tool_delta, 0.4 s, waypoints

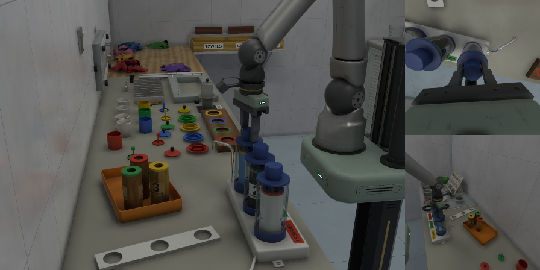R 130 454 1144, 0 100 0, -44 0 90, 41. Base. Camera 660, 0 37 93, 100 0 0

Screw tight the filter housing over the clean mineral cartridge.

R499500501500500601490 B500500500
